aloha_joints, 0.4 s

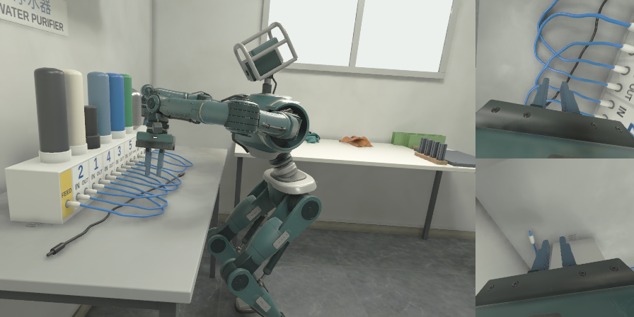R joints 101 71 -93 76 -81 87 -64, 502 -482 95, 18 14 -97, -93 36 -12, 20. L joints 102 42 -97 98 -93 97 -54, 497 230 80, 11 21 -97, 94 -33 3, 23. Torso joints 255. Base. Camera 579 1187 363, -34 -91 -23, -94 33 7
[1.783, 0.734, -1.692, 1.711, -1.624, 1.686, -0.949, 0.21, 1.764, 1.242, -1.615, 1.324, -1.417, 1.526, -1.125, 0.18, 0.255, 0.000, 0.000, 0.000]

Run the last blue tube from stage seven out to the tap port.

[1.774, 0.853, -1.706, 1.626, -1.627, 1.736, -0.796, 0.21, 1.685, 1.023, -1.601, 0.978, -1.407, 1.428, -1.101, 0.18, 0.255, 0.000, 0.000, 0.000]
